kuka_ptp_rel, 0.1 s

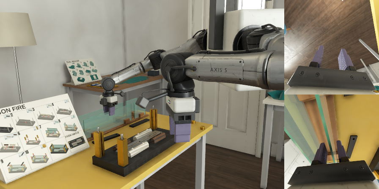R joints 59 59 -80 69 81 -69 -35, 530 -521 911, 0 -1 -100, -71 70 0, 30. L joints 78 82 -83 135 85 -87 52, 340 361 1109, 0 0 -100, -1 -100 0, 44. Torso joints 457. Base. Camera 509 998 1369, -11 -97 -23, -99 12 -3

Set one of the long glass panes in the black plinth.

R: PTP_REL {A1 -0.22, A2 -0.18, A3 0.01, A4 -0.38, A5 0.01, A6 0.26, A7 -0.20}
